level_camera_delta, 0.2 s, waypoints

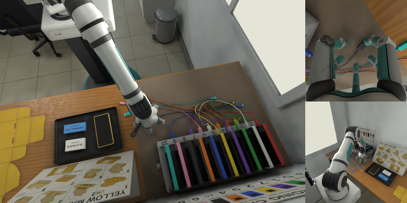R -27 751 212, 12 99 5, -7 -4 100, 73, tips 0 -45 146, 43 -14 147, 26 36 147, -26 36 147, -43 -14 147. Base. Camera 1599, -2 92 39, 100 2 0

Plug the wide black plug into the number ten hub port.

R501505502500494500501t500500500i500500500m500500500r500500500l500499500 B500500500
